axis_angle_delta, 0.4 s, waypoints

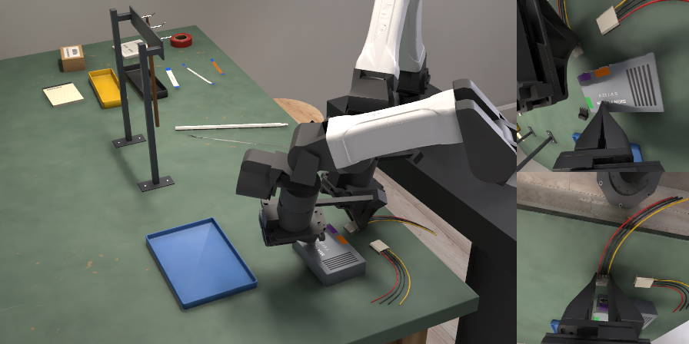R 296 -107 15, 24 -4 -97, -1 100 -4, 20. L 417 -75 39, -11 -41 -91, 25 87 -42, 0. Camera 977 810 840, -39 -75 -54, -88 47 -2

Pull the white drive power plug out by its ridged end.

right position: 0.9 0.6 0.0; rotation: 0.36 -0.59 -0.72 4.0; gripper: 1.0
left position: 0.0 0.0 0.0
